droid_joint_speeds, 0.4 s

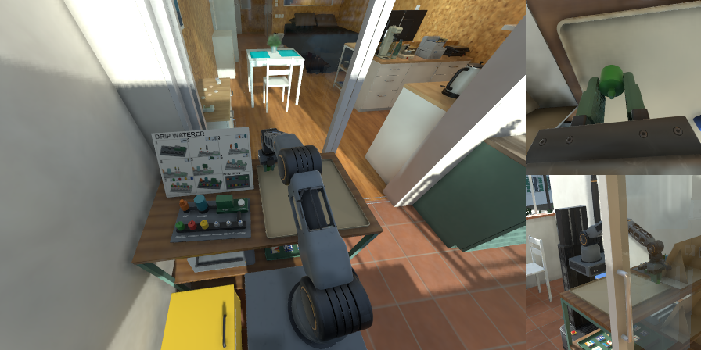R joints -5 56 62 0 61 0, 655 49 62, 1 0 -100, 8 -100 0, 27. Torso joints 486. Base. Head -7 47. Camera 19 157 693, 68 -8 -73, -12 -99 0

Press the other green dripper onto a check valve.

[-0.01, -0.84, 1.42, 0.01, -0.58, 0.07, 1.00, 0.000, 0.000, 0.000, 0.000, 0.00, 0.00]
